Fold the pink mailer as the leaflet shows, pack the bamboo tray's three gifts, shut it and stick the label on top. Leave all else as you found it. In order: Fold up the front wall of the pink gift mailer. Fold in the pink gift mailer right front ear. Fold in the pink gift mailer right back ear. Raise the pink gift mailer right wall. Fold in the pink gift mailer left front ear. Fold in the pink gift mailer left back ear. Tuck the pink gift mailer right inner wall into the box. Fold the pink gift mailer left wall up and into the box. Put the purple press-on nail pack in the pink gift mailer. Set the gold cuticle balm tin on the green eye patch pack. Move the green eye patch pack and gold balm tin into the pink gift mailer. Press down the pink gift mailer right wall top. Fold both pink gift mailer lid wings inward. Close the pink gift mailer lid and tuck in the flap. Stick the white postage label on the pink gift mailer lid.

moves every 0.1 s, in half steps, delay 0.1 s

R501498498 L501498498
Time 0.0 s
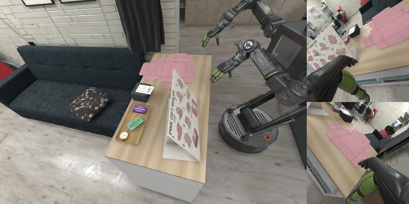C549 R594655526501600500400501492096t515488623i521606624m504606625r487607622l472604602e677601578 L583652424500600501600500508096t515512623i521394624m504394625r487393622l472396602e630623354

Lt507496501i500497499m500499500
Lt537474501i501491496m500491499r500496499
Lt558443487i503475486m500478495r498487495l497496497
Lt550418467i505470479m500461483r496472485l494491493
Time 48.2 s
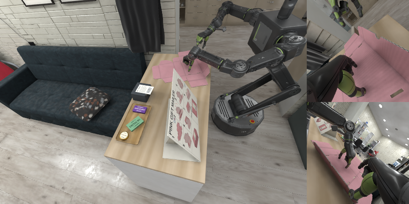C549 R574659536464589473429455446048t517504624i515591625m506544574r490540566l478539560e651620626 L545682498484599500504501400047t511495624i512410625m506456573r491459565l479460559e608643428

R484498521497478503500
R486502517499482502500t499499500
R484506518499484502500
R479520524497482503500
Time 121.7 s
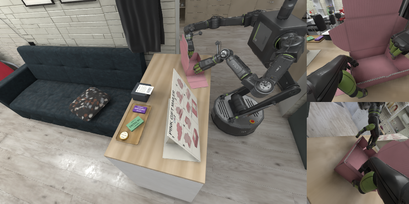C549 R552677525485599494512496401003t517531624i517552622m506546561r489543556l478542551e616639590 L565672479491585552599501517078t515500624i521407626m508406625r484404621l472406608e629653394

L496528505r508505501
Lm488500500r508505501
Lr508505501
Lm487500500r509505501
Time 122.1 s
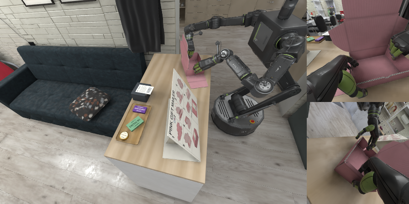C549 R552677525485599495512496401003t517531624i517552622m506546561r489543556l478542551e615639590 L565672480489585551599503517078t515500624i521407626m508407625r485405621l472406608e629654394

Lm486500499r509505501
R506542511 Lr509506500
R506546511 Lm485500499r510506500
R505548512
Lm484500500r510507501
R505550512 Lm483500500r511507501
Lm483501500r511508501
R505552512 Lm482501499
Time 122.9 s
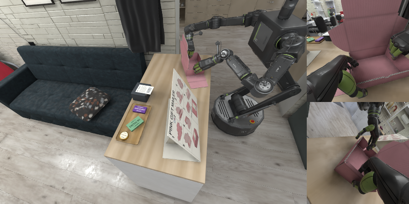C549 R552677525485599495512497401003t517531624i517552622m506546561r489543556l478542551e615639590 L565673480489585551599503516078t515500624i521407626m509406625r485405622l472406608e629654394

L497524500m482502499r511509500
Lr511509500
Lr512509500
Lr512510500
hold
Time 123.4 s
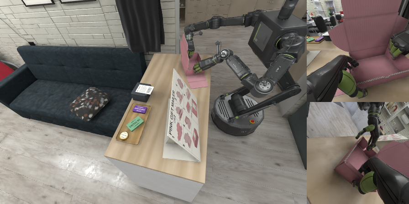C549 R552677525485599495512497401003t517530624i517551622m506546560r489543556l478542551e615639590 L565673480489585551599503516078t515500624i521407626m510406625r487405622l472406608e629654394

L497522500505496488500
Lr511511500
R505554512 Lm481502500
R505556512
R505558512 Lr511512500
hold
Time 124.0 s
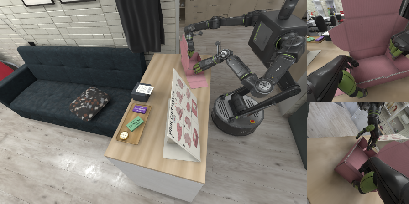C549 R552677525484599495512497401003t517530624i517551622m506546560r489543556l478542551e615639590 L565673480489585551599503517078t515500624i521408626m510407625r487405622l472406608e629654394

Lr510511500
Lm484502499
Ri502489495 Lm499503500r500498500
L499504504m503503501r496488499
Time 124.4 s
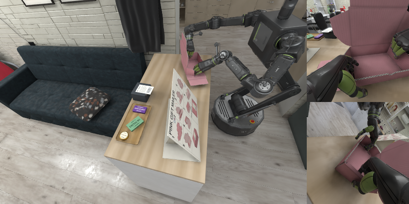C549 R552678525485599495512497401002t517530624i518548621m506545558r489543556l478542551e616639590 L565675480491585552598500517079t515500624i521407626m496404625r493421622l472406607e629655394

Lm504504501r495486499
Lm504504501r495486499
Lm502502500r497488499
Lm502501500r497490499l501500500
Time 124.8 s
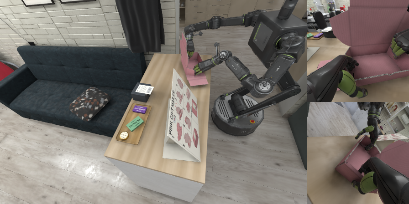C549 R552678525484599495512497401002t517530624i518548621m506545558r489543556l478542551e616639590 L565675480492584553598499518078t515500624i521407626m501407626r489411622l472405607e629655394

Lm502500500r497492499
R506554508 Ll501500500
R506558508 Lr497494500
R505562510
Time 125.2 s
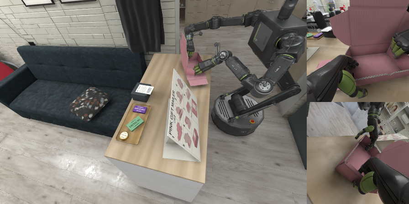C549 R552678525484599495512497401002t517530624i518548621m506545558r489543556l478542551e616639590 L565675480492584553598498517078t515500624i521407626m504407625r488406621l472404607e629655394

R505564510 Lr497495500
R505566510 Ll500502501
R505570510
R495504503500500500500 L495502503500500500500
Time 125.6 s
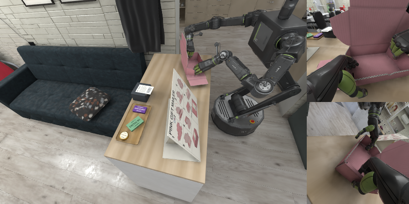C549 R552678525484599495512497401002t517529624i518547621m506545557r489543556l478542551e616640590 L566675480492584553598499517078t515500624i521407626m504407625r488405621l472404607e629655394

Lr497496500l500503501
Lr498498500
Lr499500500
R503506503496500499500 Lr500501501l501503501
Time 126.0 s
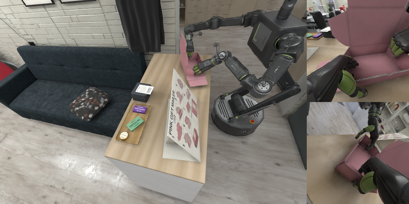C549 R551678525483599497512499401002t517530624i518549622m507546559r489543556l478542551e616639590 L564675480492584553599499517078t515500624i521407626m504407625r485402621l472406607e629655394

Ri502488494 Lr500502501l501502501
Rt500518494i502491495m500500502 Lr500503501
R503502500t500506498i499497498m500500501 Lr501502500l501502501
R503498500t500499500i497501500 Lr501502500l501500500
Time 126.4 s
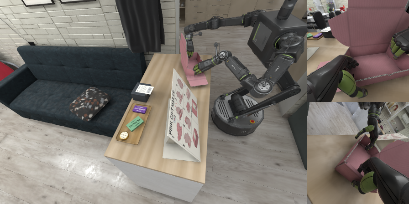C549 R551678525484599496512498401003t517529624i519549622m507546560r489543556l478542551e616639590 L565675480492584553598499517078t515500624i521407626m504407625r486404622l473407608e629655394

R503496500t500497500i498503501 Lr501502500l500499500
Rt500496500i499505501 Lr501502500
Rt499486500i498523503m500498505r500498503l501498502
Rt499483500i498526503m500499508r500498506l500499503 Lr501501499l499499500
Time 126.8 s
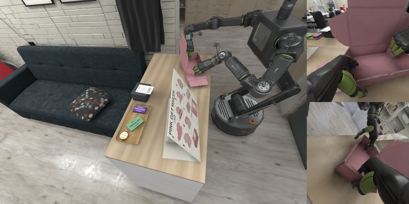C549 R551678525484599495512497401009t517525624i517554623m507546560r489543556l478542551e616639590 L565676480492584553598498517078t515500624i521407626m504407625r487407622l473407608e630655394

Rt499488500i499522502m499499514r500499504l500499504 Ll499498499
Rt499496500r500500503l500499503
Ri500505500m500500511r500500502l501497504 Lr500499500
R500510503m500501510l501498503 Ll500501500
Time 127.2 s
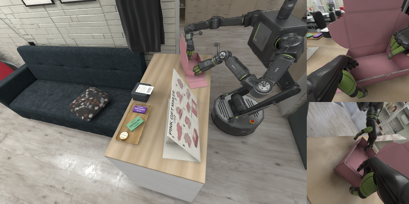C549 R552676525484598495512497401035t515512624i515579625m506544571r490541561l478540555e616639590 L565675480492584553598499517078t515500624i521407626m504407625r488407621l472405607e629655394

R502498507498506496500m500500505r500500502l501500504 Ll501500500
R506482511497510495500m500499502r500500502l501500502
R506452511498508496500m500500501r500500502l500500501 Ll500499500
R505426504501504498500m500500497r500500502l500500501
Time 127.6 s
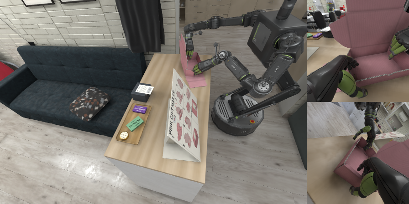C549 R552675527487599495507495400035t515512624i515581625m506544578r490541564l479539559e616639591 L565676480492584553598498517078t515500624i521407626m504407625r488407621l473405607e629655394

R503416487503502500500e486448488
R505424467504500501500m500499497r500499501e484454476
R506452441e479474460
R506480423e477484453
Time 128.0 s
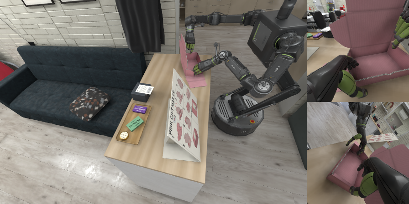C549 R552658520486599497506498400035t515512624i515581625m506543575r490540566l478539560e613629587 L565675480492584553598499517078t515500624i521407626m504407625r488406621l472405607e630654394

R505498449501500498500
R503494481 L502494501500500500500
L503498503
hold
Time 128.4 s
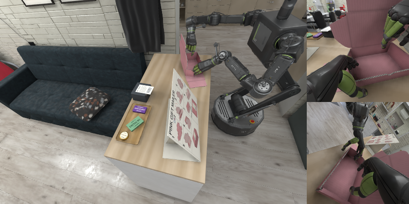C549 R553658513487599498506499400035t515512624i515581625m506543574r490540566l478539560e611628583 L565675480492584553598498517078t515500624i521407626m504407625r488406621l472405607e629655394

hold
hold
R504496501
R506496502
hold
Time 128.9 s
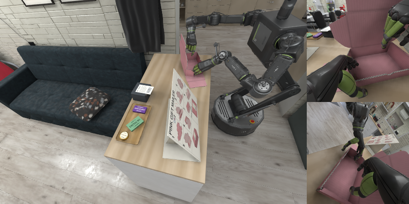C549 R553658513487599498506498400035t515512624i515581625m506543574r490540566l478539560e611628583 L565676480492584553598498517078t515500624i521407626m504407625r488406621l472405607e629655394

hold
hold
R504532493t500505500i500495500
R503564487
R502578491t500505500i500495500
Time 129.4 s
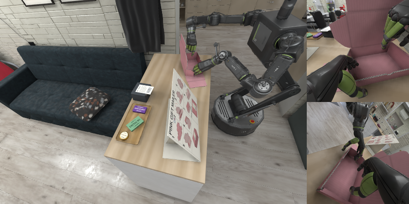C549 R553660513487599497506498400034t515513624i515580625m506543574r490540566l478539560e612629583 L565676480492584553598498517078t515500624i521407626m504407625r488406621l472405607e629655394

R503576497t500504500i500495500
R503566500t500504500
R503552500t499500500i500499500
R502538501t500507499i500492499m500500499r500500499l500500499
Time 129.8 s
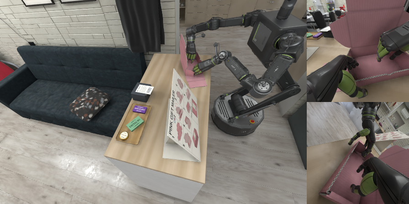C549 R554678511487599497506498400024t515519624i515573625m506543574r490540566l478539560e613640583 L565676480492584553598498517078t515500624i521407626m504407625r488406621l472405607e629655394

R502530501502500501500t500501500i500499500m500501500r501500500e501508498
R503526500t501508499i501493499m500500499r500500499
R503530500503500500500t500500501i500503500m500500501r500500501l501500500
R502532501
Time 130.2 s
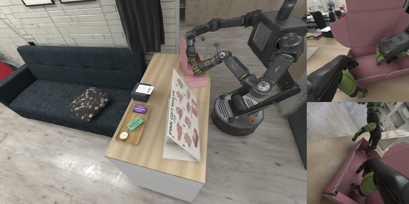C549 R553683511486599498506499400020t515521624i516570625m506543574r490540565l478539559e613640583 L565675480492584553598498517078t515500624i521407626m504407625r488406621l472405607e629655394

Ri499504501
Ri499505501
Rt501499500
Ri499506501 L497496500
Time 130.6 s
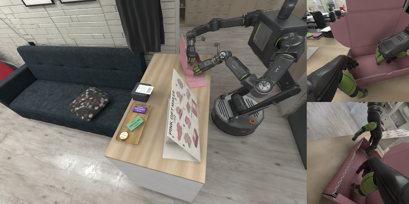C549 R554683511486599500506500400020t514521624i516569625m506543574r490540566l479539559e613640583 L565675480492584553598498517078t515500624i521407626m504407625r488406621l472405607e629655394

Ri499507501 L497480500
Rt502500501 L497462500
Ri499509501 L498446499
Ri498509501 L497436495500502500500
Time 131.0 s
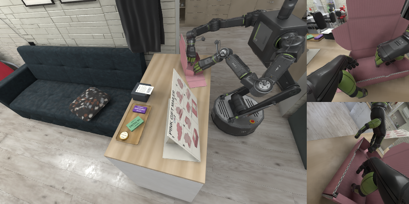C549 R554683511486599499506500400020t514521624i516569625m506543574r490540566l479539559e613640583 L565670480492584553598498517078t515500624i521407626m504407625r488406621l472405607e628653395

Ri498509501 L485434471507508501500
L471440445514516502500
Rt502499501i499507501 L447458430520524501500
L431476430523526501500
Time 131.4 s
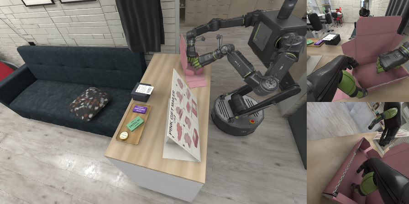C549 R554683512485599499506500400021t515522624i515573625m506543575r490540566l479539559e613640583 L561656473496580560600499509078t515500624i521407626m504407625r488406621l472405607e630647391

Rt502499501 L449490456514516502500
L481498486
Ri500506501 L496500502500500500500
hold
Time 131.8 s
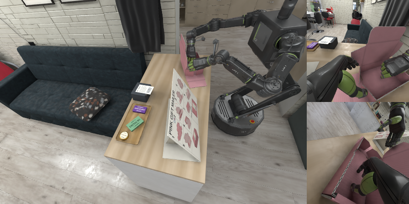C549 R553683511485599499506500400022t515521625i515573625m506543575r490540566l479539559e613640583 L553653465501575567600500499078t515500624i521407626m504407625r488406621l472405607e632647388

hold
Ri500505501 Lt500501500i499498500m500506499r500501500
Lt500505501i498493500m500523491r500517497l501508503
Ri500505501 Lt500509500i496490499m501544470r501544480l504534501
Ri500505501 Lt501508499i496491498m502541455r502550456l507555480
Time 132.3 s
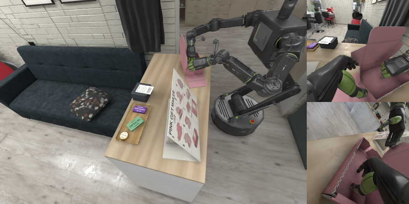C549 R553682511485599499506500400022t515521625i515573626m506543575r490540566l479539559e613640583 L553653465501575567600500499077t515502624i520404626m504416623r488411621l472406608e632647388

Lt501507498i497494498m501523461r502532452l505546455
Ri500504500 Li498497499r501510467l501519455
Lm501501493l500501475
Lr500500495
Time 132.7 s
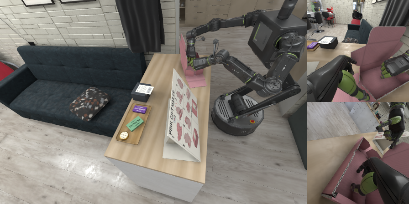C549 R553682511485599499506500400022t515521625i515573626m506543575r490540566l479539559e613640583 L553653465501575567600500499072t515511623i515394624m506456576r490460569l478462565e632647388

Rt501499500 Ll501500498
L499500502m500500499l501500498
Ri500503501
Rt501500500 Ll500500498
Rt500504500i500498500m500500499r500500499
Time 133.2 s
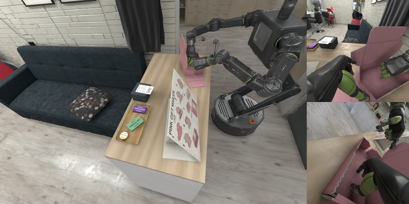C549 R553683511485599499506500400023t515520624i515573625m506543575r490540566l479539559e613640583 L553653465501575567600500499072t515512623i515394624m506456574r490460566l479462561e632647388

Rt500509499i501492499m500500497r500500497l500501498 Ll500499499
Rl501500497
Rm500500497r500500497l501500497
Rt500508499i501494499m500500497r500500497l500500498
Rt500506499i501495499m500500497r500500497l500500498
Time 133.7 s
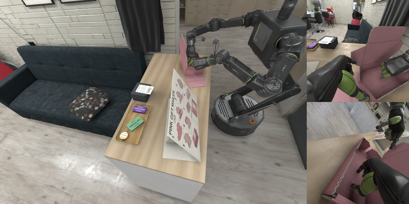C549 R553683511485599499506500400023t515520624i515572625m506543571r490540563l479539556e613640583 L553653465501575567600500499072t515512623i515394624m506456574r490460566l479461560e632647388

Ri501496499m500500497r500501498l500501498
Rm500501498
Rt501509499i501493499
Rt501513498i502489498m500501498r500501498l500501499
Rt501516497i502486497m500500497l500501498
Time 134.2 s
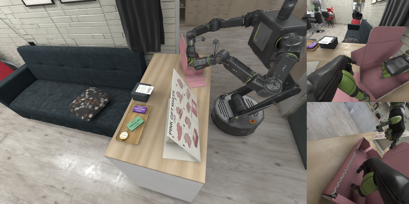C549 R553683511486599499506500400023t515520624i515572625m506544567r490541560l479540554e613640583 L553653465501575567600500499072t515512623i515394624m506456574r490460566l479461560e632647388

Rt501515498i502489498m500500497r500501497
Rt501511499i500497500m500501498l500501498
Rt501496502i499513503m500499507r500499505l500499504
Rm500499507
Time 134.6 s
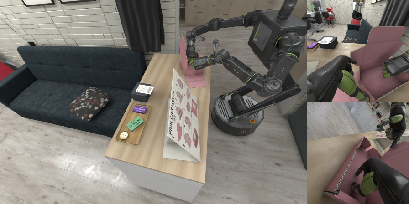C549 R553683512486599500505501400012t514525623i517560623m506544564r490542557l478541552e613640583 L553653465501575566600500499072t515512623i515394624m506456574r490460566l479461560e632647388

Rt501495502i499513502
Rt501496502i499512502m500500502r500500502l500500502
Ri499511502m500500502r500500502l500500502
Ri499510501m500500502
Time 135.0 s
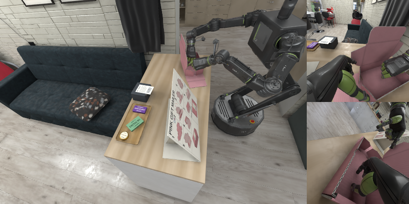C549 R553683511486599500506501400020t515521624i516569624m506543571r490540563l478540557e613640583 L553653465501575567600500499072t515512623i515394624m506456574r490460566l479461560e632647388

Ri499509501m500500502r500500502
Ri499508501m500500502l500500501
Rt501498500i499505501l501499501
Ri499504501
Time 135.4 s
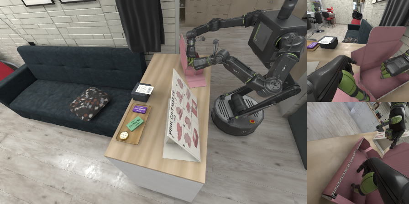C549 R554682511486599500506501400023t515520625i515575625m506543574r490540566l478540559e613640583 L553653465501575567600500499072t515512623i515394624m506456574r490460566l479461560e632647388

hold
hold
Rt502500500i500503500
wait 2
Rt502500501
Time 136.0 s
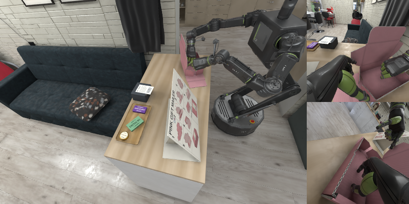C549 R554683511486599499506500400024t514520624i515574626m506543574r490540566l479539559e613641583 L553653465501575567600500499072t515512623i515394624m506456574r490460566l479461560e632647388

Ri499502501
Rt502501501i499501501
hold
hold
Ri500501500
hold
Rt503502500i501500500
hold
Ri500499500
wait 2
Rt503503500i500498500
hold
Rt503504501
hold
Ri500497500
Rt503504500
